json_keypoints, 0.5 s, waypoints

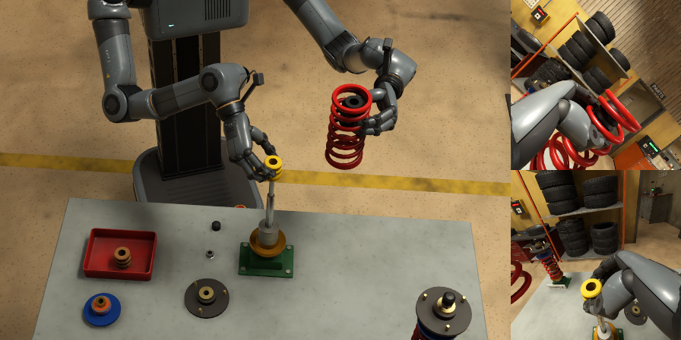R 660 34 383, 35 61 -71, 86 -51 -1, 33, tips 17 19 124, 25 68 125, 6 69 124, -14 43 56. L 703 198 534, 24 -97 0, -97 -24 -10, 37, tips 20 -11 124, 25 -66 124, 6 -63 125, -14 -43 56. Base. Camera 1735 -347 1725, -61 20 -77, 27 96 3
{"right": {"points": [617.7, -38.7, 468.3, 637.0, 47.9, 383.2, 682.9, 21.0, 382.9], "thumb": [17.1, 19.0, 123.5], "index": [25.5, 68.5, 125.1], "middle": [5.6, 68.8, 124.4], "ring": [-13.6, 43.0, 56.3]}, "left": {"points": [674.3, 314.2, 533.6, 675.8, 190.9, 530.8, 730.6, 204.5, 536.6], "thumb": [19.6, -11.3, 123.7], "index": [25.3, -66.5, 123.7], "middle": [5.6, -62.5, 124.8], "ring": [-13.6, -43.1, 56.3]}, "base": [0.0, 0.0, 0.000]}

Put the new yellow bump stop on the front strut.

{"right": {"points": [615.8, -38.9, 326.9, 641.7, 44.0, 241.8, 674.8, 24.5, 241.6], "thumb": [20.3, 46.8, 115.7], "index": [24.5, 51.6, 120.2], "middle": [5.6, 58.0, 120.5], "ring": [-13.5, 43.0, 56.3]}, "left": {"points": [672.8, 313.9, 536.0, 681.5, 192.4, 534.1, 722.0, 202.5, 538.3], "thumb": [21.7, -49.5, 115.7], "index": [26.3, -57.3, 121.6], "middle": [5.6, -34.2, 107.5], "ring": [-13.5, -42.9, 57.0]}}
